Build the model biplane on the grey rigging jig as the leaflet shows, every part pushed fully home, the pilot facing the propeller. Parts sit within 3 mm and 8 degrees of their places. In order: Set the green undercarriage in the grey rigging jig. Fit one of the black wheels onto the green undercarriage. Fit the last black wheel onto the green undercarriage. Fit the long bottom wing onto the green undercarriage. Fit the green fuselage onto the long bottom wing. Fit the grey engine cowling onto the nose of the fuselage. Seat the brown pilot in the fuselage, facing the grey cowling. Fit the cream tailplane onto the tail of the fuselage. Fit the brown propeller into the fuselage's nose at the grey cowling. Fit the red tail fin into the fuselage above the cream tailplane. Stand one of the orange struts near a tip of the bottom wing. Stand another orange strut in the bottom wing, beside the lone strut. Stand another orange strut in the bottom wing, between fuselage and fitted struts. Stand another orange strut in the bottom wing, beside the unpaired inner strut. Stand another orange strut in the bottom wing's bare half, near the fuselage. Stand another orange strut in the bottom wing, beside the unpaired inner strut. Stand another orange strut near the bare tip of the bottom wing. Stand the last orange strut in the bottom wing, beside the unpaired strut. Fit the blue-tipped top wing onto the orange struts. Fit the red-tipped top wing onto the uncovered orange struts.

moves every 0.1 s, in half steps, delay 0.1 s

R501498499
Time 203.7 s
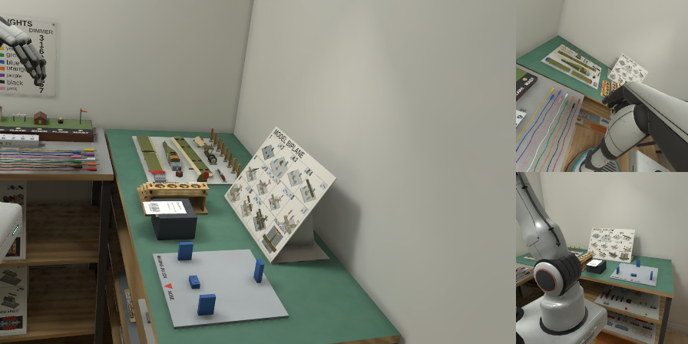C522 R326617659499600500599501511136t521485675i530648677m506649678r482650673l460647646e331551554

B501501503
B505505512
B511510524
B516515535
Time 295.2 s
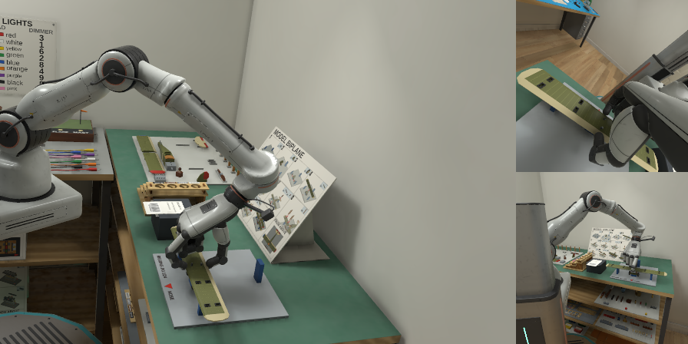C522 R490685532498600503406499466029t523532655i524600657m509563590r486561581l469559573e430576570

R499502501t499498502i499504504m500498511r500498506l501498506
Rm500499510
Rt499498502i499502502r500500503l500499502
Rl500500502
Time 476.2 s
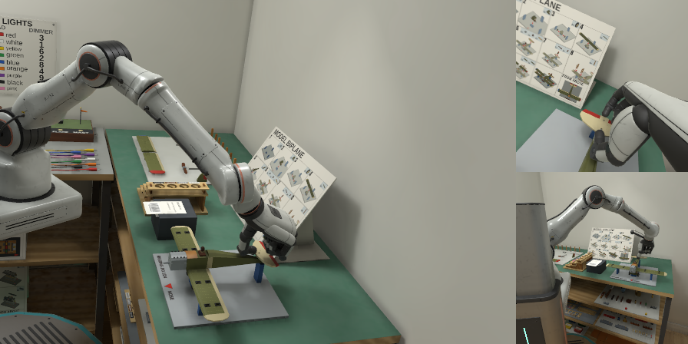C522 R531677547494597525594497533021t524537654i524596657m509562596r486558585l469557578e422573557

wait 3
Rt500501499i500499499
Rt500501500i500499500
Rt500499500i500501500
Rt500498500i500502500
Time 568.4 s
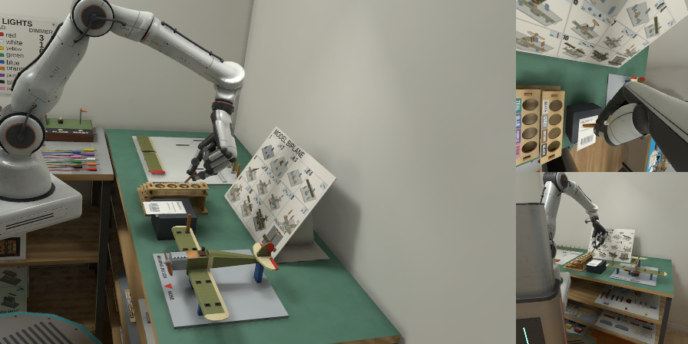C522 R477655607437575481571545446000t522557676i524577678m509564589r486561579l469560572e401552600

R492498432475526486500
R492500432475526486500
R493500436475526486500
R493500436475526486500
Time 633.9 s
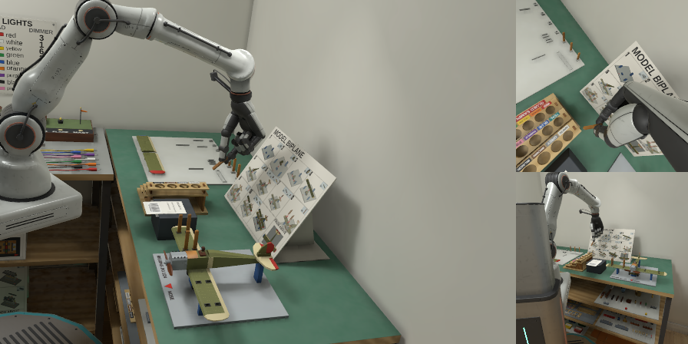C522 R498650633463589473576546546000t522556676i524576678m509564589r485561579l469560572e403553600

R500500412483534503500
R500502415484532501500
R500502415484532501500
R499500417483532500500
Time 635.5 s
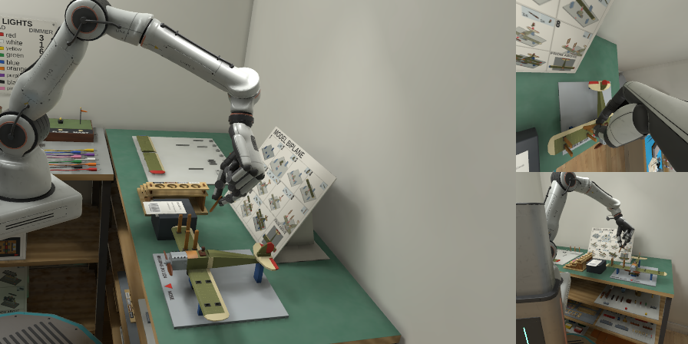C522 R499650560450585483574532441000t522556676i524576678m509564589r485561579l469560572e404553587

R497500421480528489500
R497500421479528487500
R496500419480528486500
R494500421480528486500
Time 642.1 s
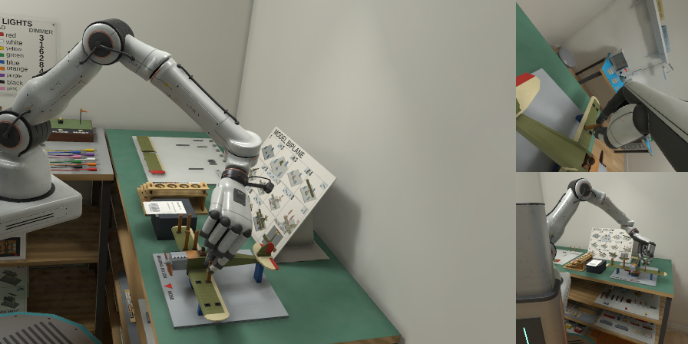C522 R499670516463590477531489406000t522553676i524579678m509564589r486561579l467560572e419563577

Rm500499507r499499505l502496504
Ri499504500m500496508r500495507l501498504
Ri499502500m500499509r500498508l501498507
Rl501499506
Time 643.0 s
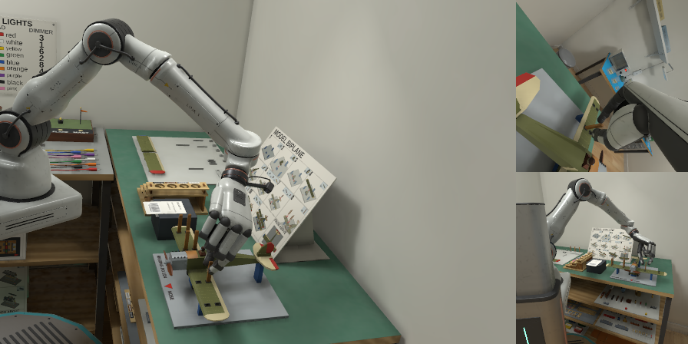C522 R499670516463590477531489406005t522547677i522585678m509562605r486557593l470556584e419563577

R497480500
R497464503503498500500
R497446511504494501500
R499440527506490506500
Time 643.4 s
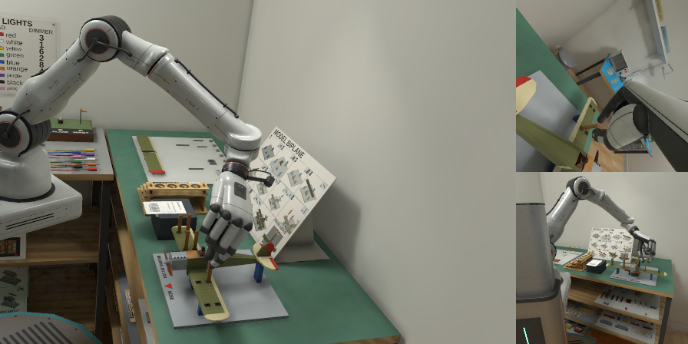C522 R499663517463590478533490406005t522547677i522585678m509562605r486557594l469555585e415560578

R500460548510482510500
R501488564516476513500
R501500575518472516500
R501500575518472516500
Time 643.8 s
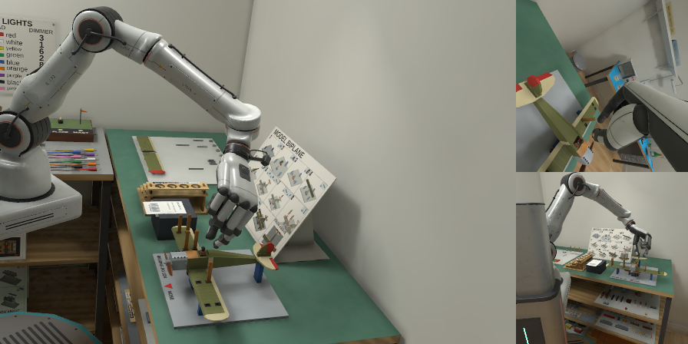C522 R499658530458589480549503413005t522547677i522585678m509562605r486557594l469555585e411557581

R501500575520472514500
R501498572520472514500
R501498575520472514500
R501500575520472514500
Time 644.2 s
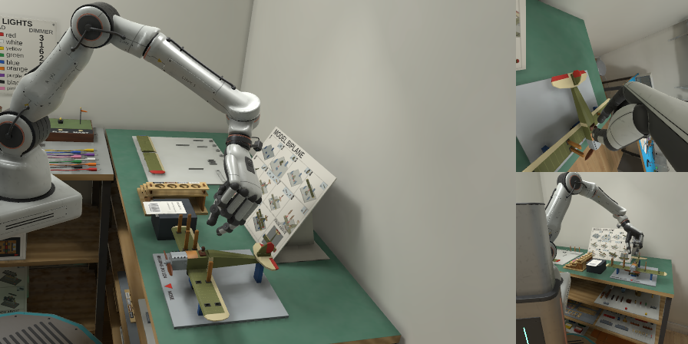C522 R499658547452586482565521427005t522547677i522585678m509562605r486557594l469555585e409556584

R501500575521472513500
R501498575520470511500
R501498575518470510500
R500500576518472510500
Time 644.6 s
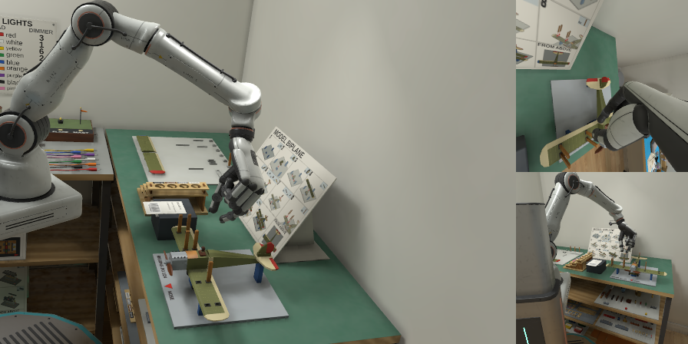C522 R500658563448583481577536447005t522547677i522585678m509562605r486557594l469555585e408555587

R501500578518470510500
R500498576518468510500
R500498579518468507500
R500498579518470507500
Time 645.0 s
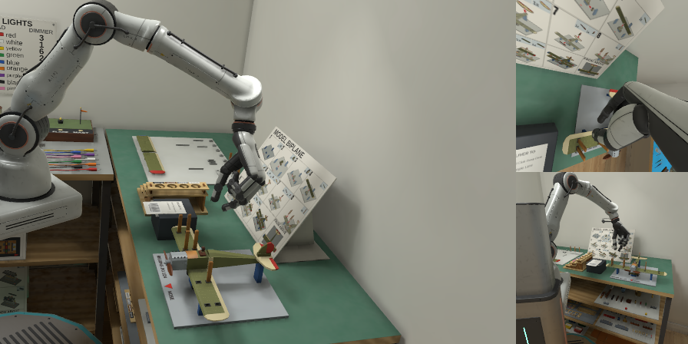C522 R500658580447582479584547473005t522547677i522585678m509562605r486557594l469555585e408555590

R500498576517470506500
R498500575518468504500
R498500578518468504500
R500498576517468503500
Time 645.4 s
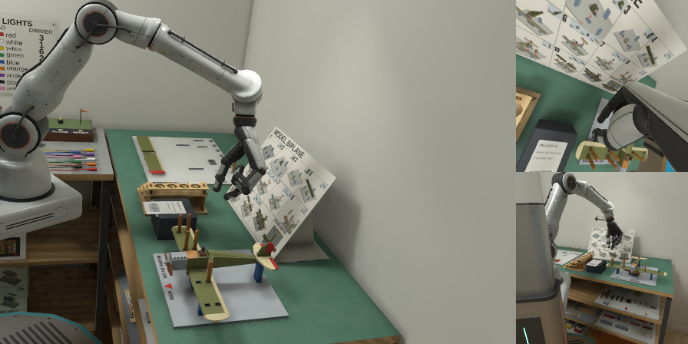C522 R500658597449582475585553500005t522547677i522585678m509562605r486557594l469555585e408555594

R498498578517468500500
R497498576517468500500
R497498579517468500500
R498498581517468500500
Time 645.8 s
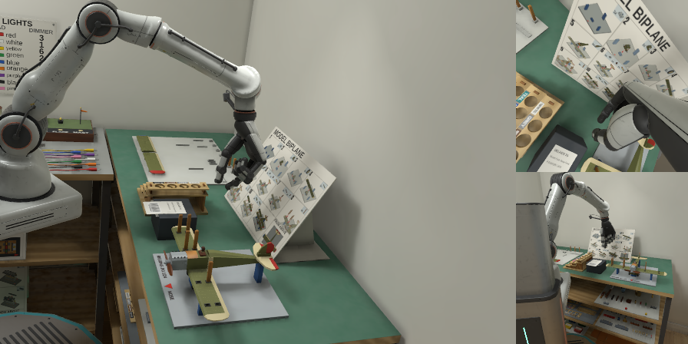C522 R501658614455585472581552527005t522547677i522585678m509562605r486557594l469555585e408555597

R498498578516468499500
R497498576517468497500
R496498578516468496500
R497498579517468494500
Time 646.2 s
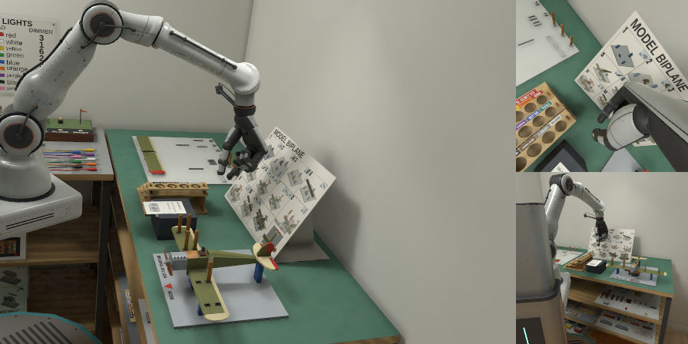C522 R501658631464588470571547552005t522547677i522585678m509562605r486557594l469555585e408556601

R496498581517466494500
R497498579516468493500
R497498579517468492500
R497498579516468490500
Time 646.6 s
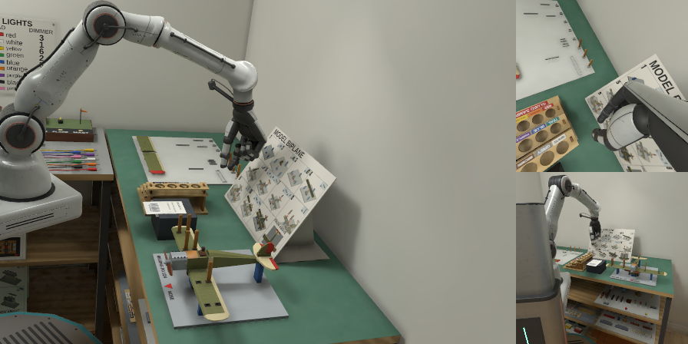C522 R501658649476593472557537574005t522547677i522585678m509562605r486557594l469555585e409557604

R496498578516470490500
R496498578516468490500
R496498581517468489500
R496498581516470487500
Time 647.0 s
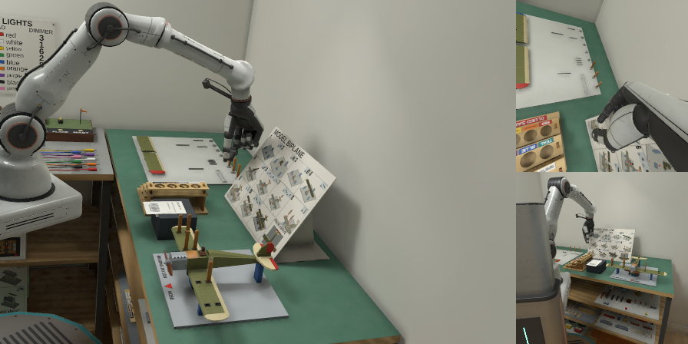C522 R501658667489597478539525589005t522547677i522585678m509562605r486557594l469555585e409559608

R496498583516470487500
R496500583516470484500
R497500585517470483500
R496498583517470483500
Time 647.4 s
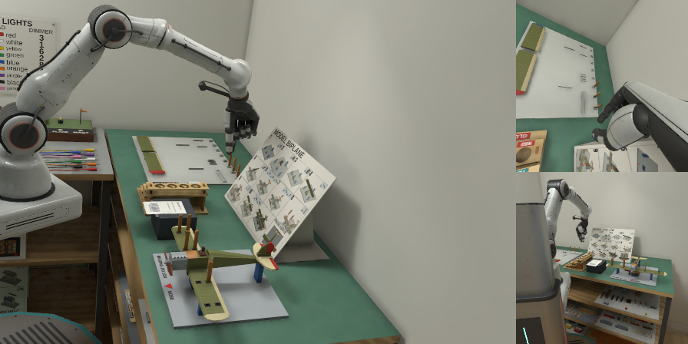C522 R501657686505599487519512598005t522547677i522585678m509562605r486557594l469555585e410561613

R496500583516470482500
R496500586516472482500
R497500588516472482500
R498500586516472479500
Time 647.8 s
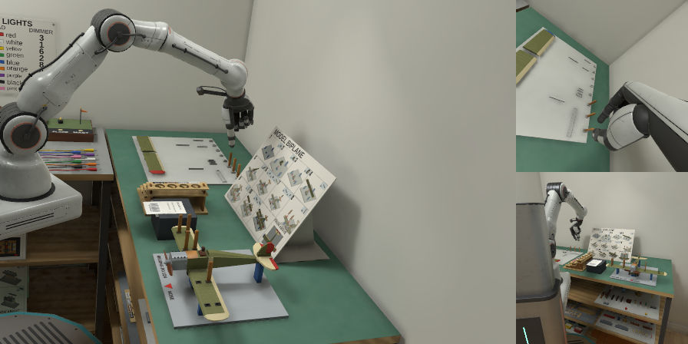C522 R501658706519598499497501600005t522547677i522585678m509562605r486557594l469555585e412565619

R497500585517472477500
R496506583516474479500
R497520579516476482500
R500536568514478483500
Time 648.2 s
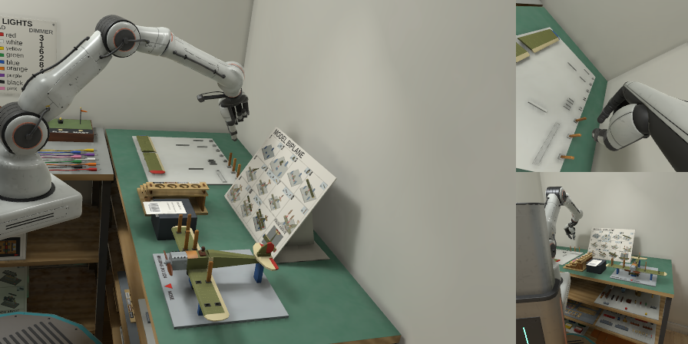C522 R501659725533593514477493597005t522547677i522585678m509562605r486557594l469555585e414570625

R499552547510484487500
R500560525507490493500
R500556508
R500544503
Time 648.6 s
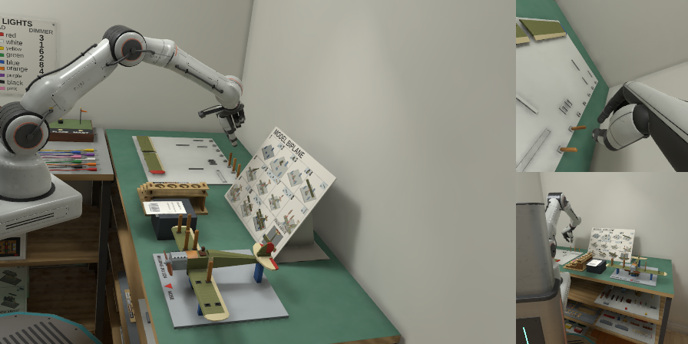C522 R502671733537591521468491594005t522547677i522585678m509562605r486557594l469555585e417576630

R499522499
hold
R500496497501500499500
hold
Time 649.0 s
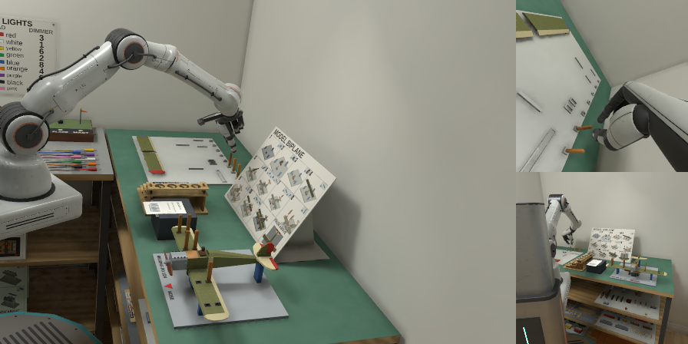C522 R502674733537590522468490594005t522547677i522585678m509562605r486557594l469555585e418577630

hold
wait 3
R499500496
hold
R500498497
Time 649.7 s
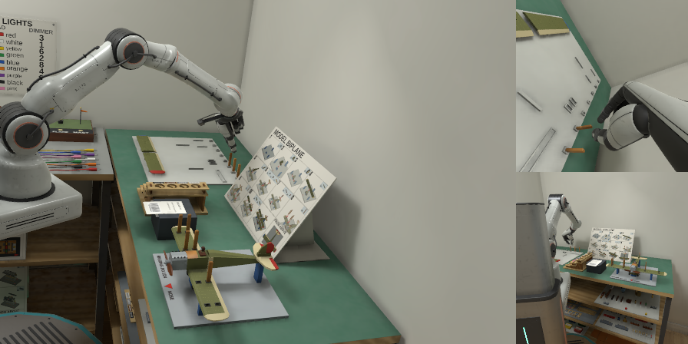C522 R502674733537590522468490594005t522547677i522585678m509562605r486557594l469555585e418577630

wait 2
R499506499
R499518501500500503500
R499528501
R500530500
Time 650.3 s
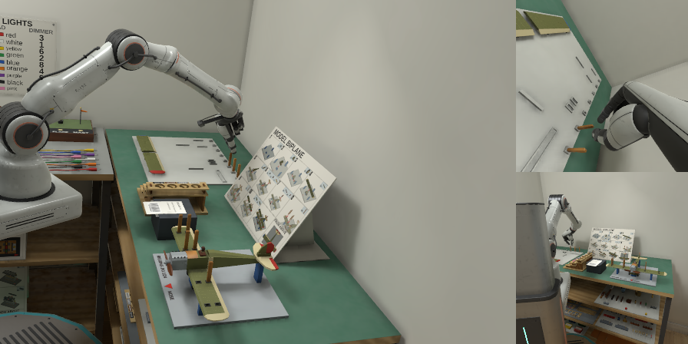C522 R502677733536591522468490594005t522547677i522585678m509562605r486557594l469555585e419579631

R499526499
R499520499
R499510499
hold
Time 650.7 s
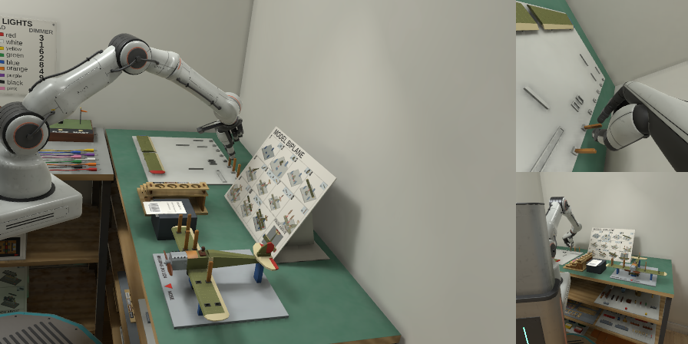C522 R502683733536591522468490594005t522547677i522585678m509562605r486557594l469555585e420581632

hold
Rt500501500
Rt500506500i500496501
hold
Rt500506500i501494500
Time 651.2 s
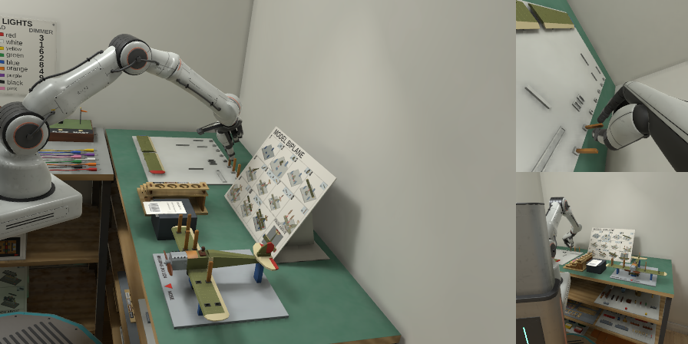C522 R502683733536591522468490594000t522551677i522583679m509562605r486557594l469555585e420581632

Rt500505500i501492500
Rt500505500i501493500
Rt500502499i501496498
Rt500508497i501491496m500500498r500501498l501501498
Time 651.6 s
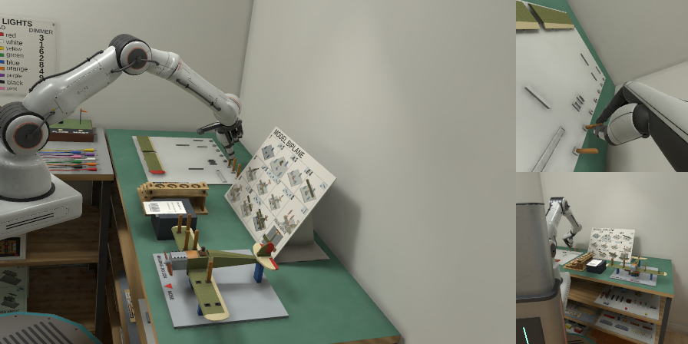C522 R502683733536591522468490594000t521555678i523577680m509562605r486557594l469555585e420581632

Rt501515494i502485494m500499495r500500496l501501496
Rt502518493i503482493r500500496
Rm500500495r500500496l501501496
Ri503482493m500500495r500500496l501501497
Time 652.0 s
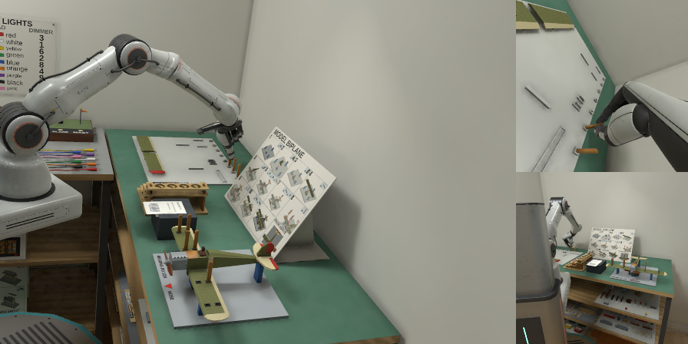C522 R502683733536591522468490594000t521557676i523577678m509561601r486557590l470556581e420581632

Rm500500496r500501496l501501497
Rm500500496r500501496l500501497
Rm500500496r500501496l500501497
Rm500500496r500501496l500501497
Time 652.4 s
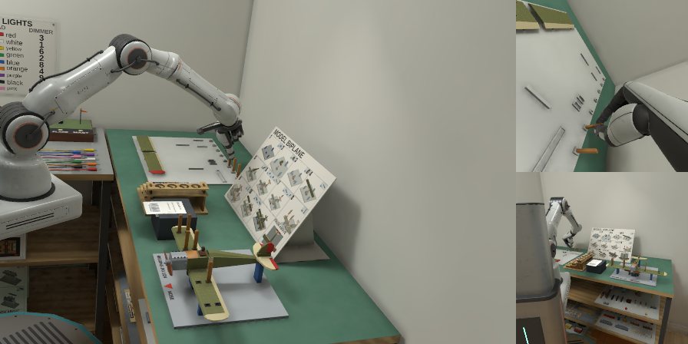C522 R502683733536591522468490594000t521556676i523577678m509561595r486558585l470558576e420581632

R499490499m500501496r499501496l500501497
R499480499
R500460497m500502498r499502498l500501498
R500440497
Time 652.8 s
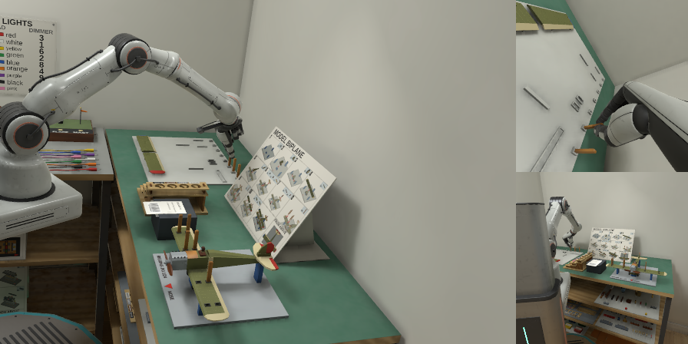C522 R502680733536591522468490594000t521556676i523577678m509563591r486559580l469559573e419579631

R500416497
R499400496
R499400482497506506500
R499406459493514510500
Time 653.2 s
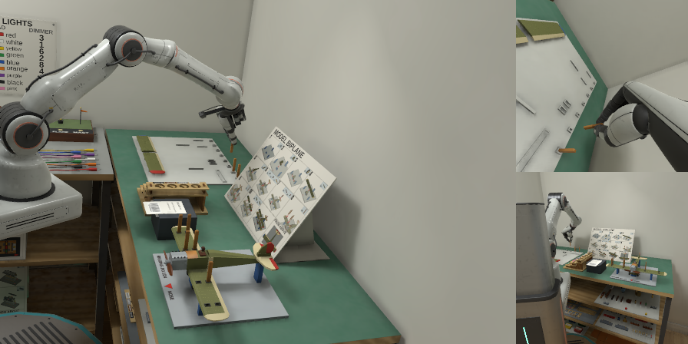C522 R502662732536591522469489594000t521556676i523577678m509564590r485560580l469560572e415572627

R499434436490520516500
R499462419489526520500
R499488411486528523500
R499496411484528521500
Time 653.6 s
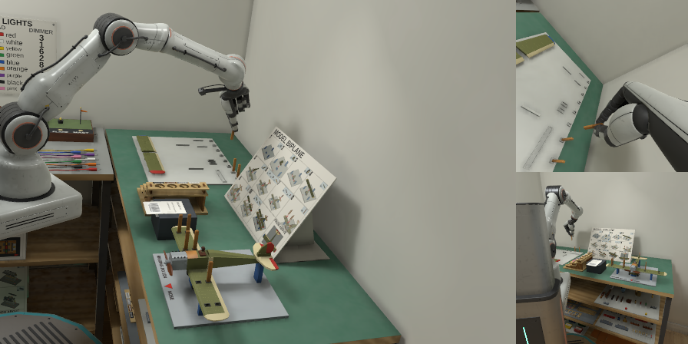C522 R501650717527596510486493599000t521556676i523577678m509564590r485560580l469560572e411564620

R499498411484528521500
R500500409484528521500
R499500411484528521500
R499500411483528520500
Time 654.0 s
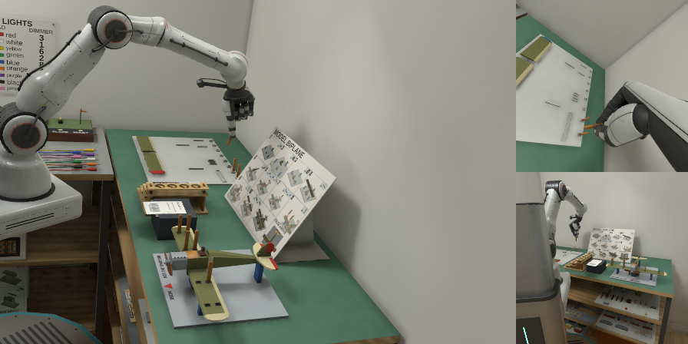C522 R501650697513599496507503600000t521556676i523577678m509564590r485560580l469560572e409560614

R499500411483530520500
R499500411484530518500
R500500412484530516500
R499500414484532516500
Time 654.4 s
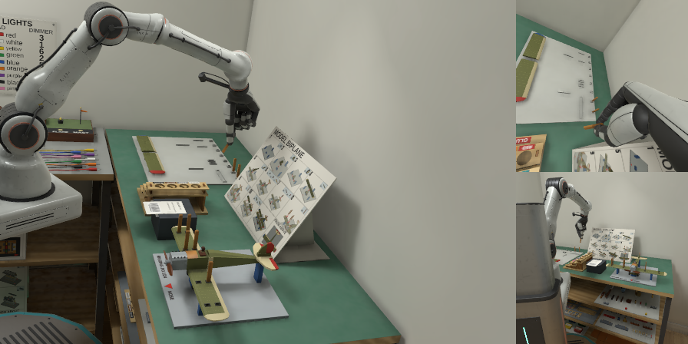C522 R500650678497599485528515595000t521556676i523577678m509564590r485560580l469560572e407558609

R497500415483532514500
R497500415483532514500
R497500418484532513500t503517495m500500499r500501499
R499500417484532510500
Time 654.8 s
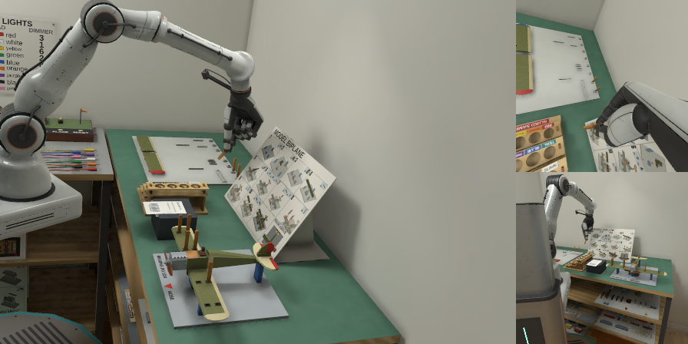C522 R499650659482596478548529583000t521556676i523577678m509564590r485560580l469560572e406556604

R499502417483532508500
R499502417482532510500
R497500418483532508500
R497500418484534507500
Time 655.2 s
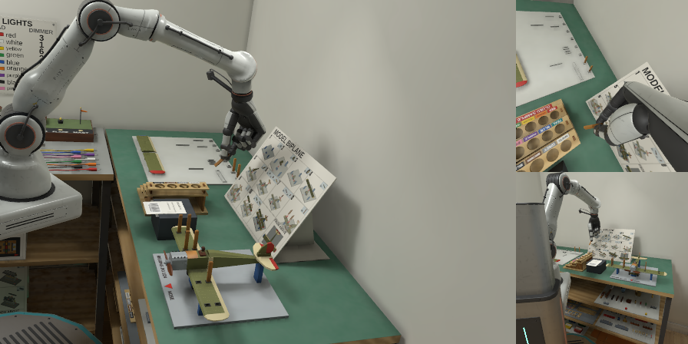C522 R499650641469591473564541565000t521557677i523577678m509564589r486561579l469560572e405554600

R497500418483534506500
R497502418483532506500
R497500418484532504500
R497500418483532503500
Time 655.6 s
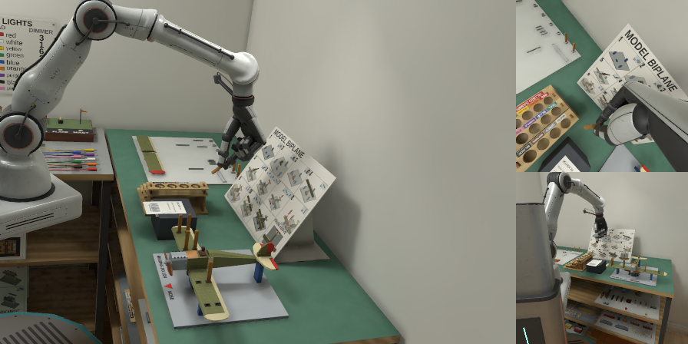C522 R498650623458587474576550542000t521557677i523577678m509564589r486561579l469560572e404554597

R496500419482534501500
R496500419483534500500
R496500419483532500500
R494500421483532500500
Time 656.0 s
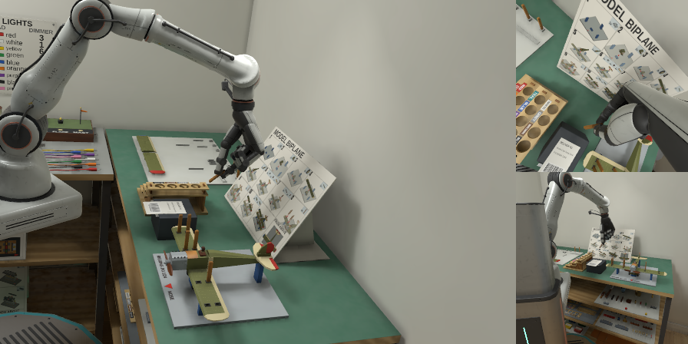C522 R497650605451584476583553515000t521557677i523577678m509564589r486561579l469560572e404553593

R496500422482532499500
R497500421482532496500
R494500424482532496500
R493500419482532496500
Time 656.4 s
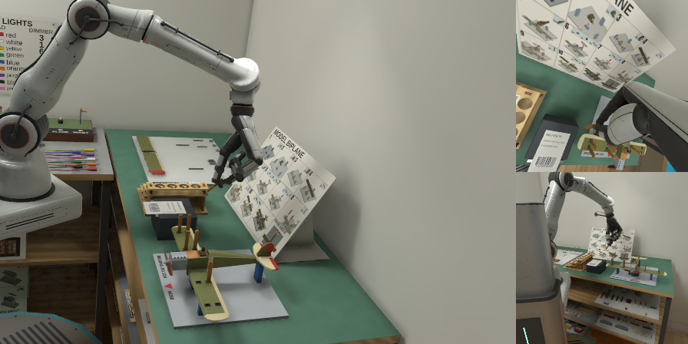C522 R497650589447582480585552487000t521557677i523577678m509564589r486561579l469560572e403552591

R494500421482532493500
R494500421482530493500
R494498421482530493500
R493500422480530491500
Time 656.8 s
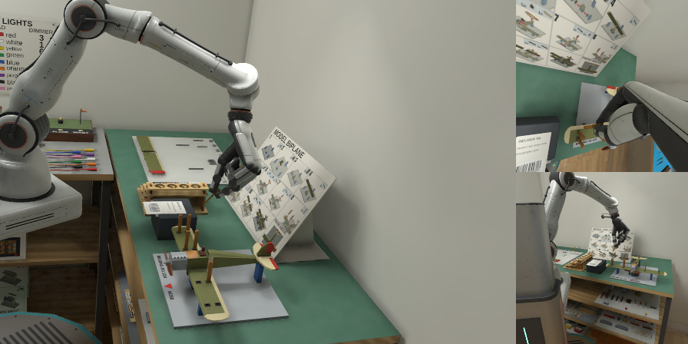C522 R496650571446582483580545461000t521557677i523577678m509564589r486561579l469560572e403552588

R492500424480530489500
R493500425480530489500
R494498424480528489500
R493500425480528489500
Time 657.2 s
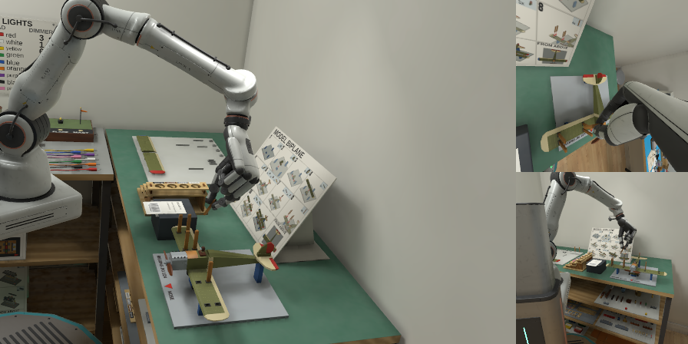C522 R495650555449585485571532437000t521556677i523577678m509564589r486561579l469560572e403552585

R492500424479528487500
R492500426480528486500
R492500426480528486500
R493500425480526486500
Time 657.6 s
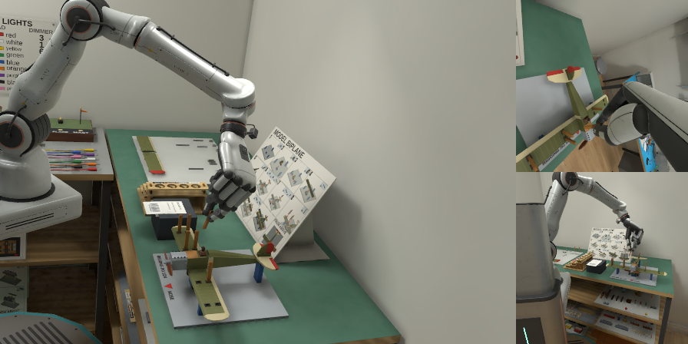C522 R494650538455588484557515420000t521556677i523577678m509564589r486561579l469560572e404553582

R493502428479526487500
R493504428477528486500
R493518436482524487500
R494538446484520490500t504517494i503483494
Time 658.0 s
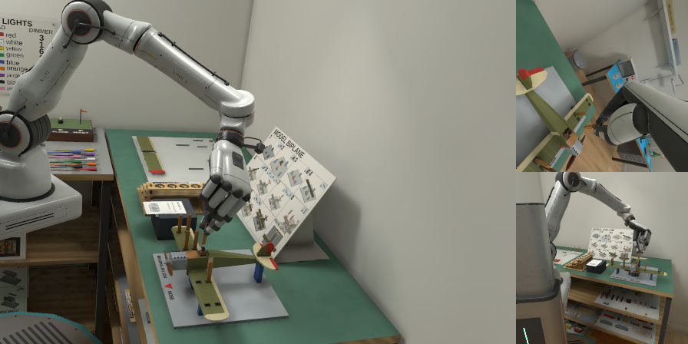C522 R493651522461590480540497408000t521556677i523577678m509564589r486561579l469560572e407555579

R496552465489514494500
R499556482493506496500
R497548492496502499500
R496542499
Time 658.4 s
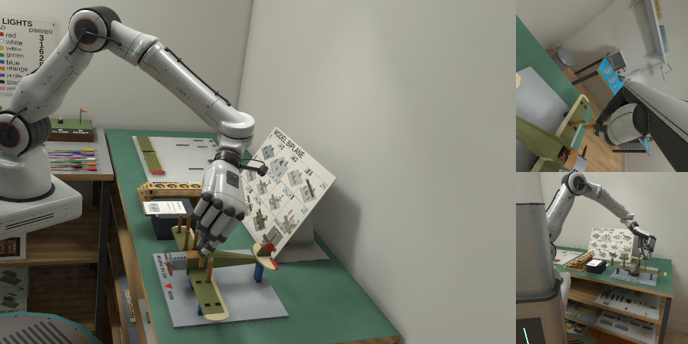C522 R493661515463590478532490406000t522557676i523577679m509564589r486561579l469560572e412558577

R497528500499500499500
hold
R499500501
hold
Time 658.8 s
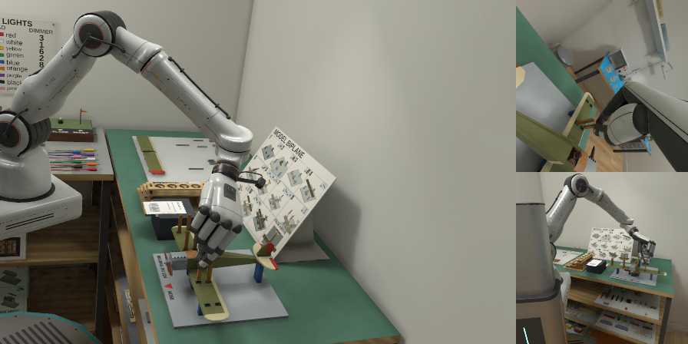C522 R493667514463590478531489406000t522557676i523577679m509564589r486561579l469560572e413559577

hold
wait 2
R497498503
hold
hold
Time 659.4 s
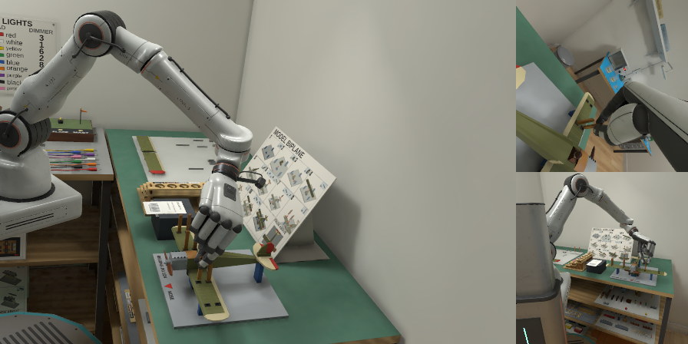C522 R493666515463590477531489406000t522557676i523577679m509564589r486561579l469560572e413559577

hold
R499500501
R499504501
hold
hold
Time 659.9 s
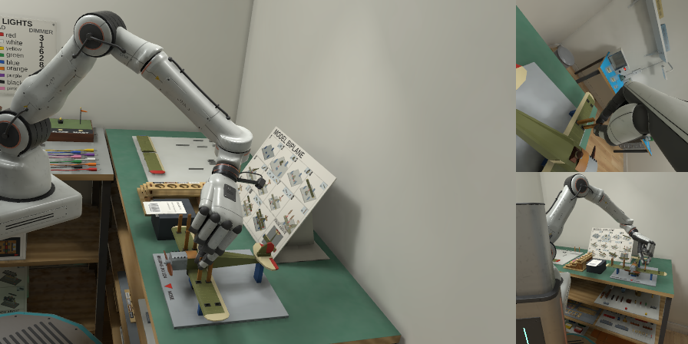C522 R493667515463590477531489406000t522557676i523577679m509564589r486561579l469560572e414560577

hold
R497500500
R497502500
R497502500
hold
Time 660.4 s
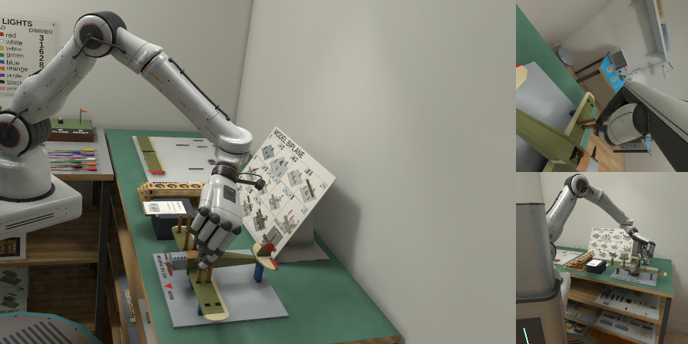C522 R493668515463590477531489406000t522557676i523577679m509564589r486561579l469560572e414560577

R499500501
R499502501
R499504501
hold
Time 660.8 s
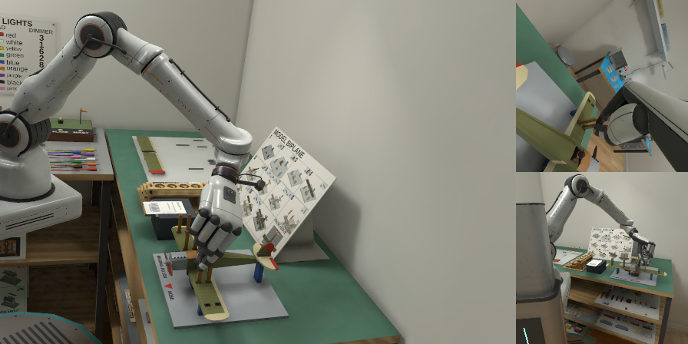C522 R493669515463590477531489406000t522557676i523577679m509564589r486561579l469560572e414560577

hold
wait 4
R499500501
hold
R497500500
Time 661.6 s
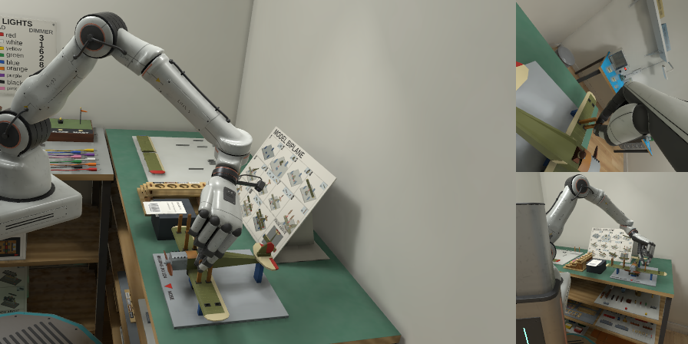C522 R493669515463590477531489406000t522557676i523577679m509564589r486561579l469560572e414560577

hold
hold
R499498501
hold
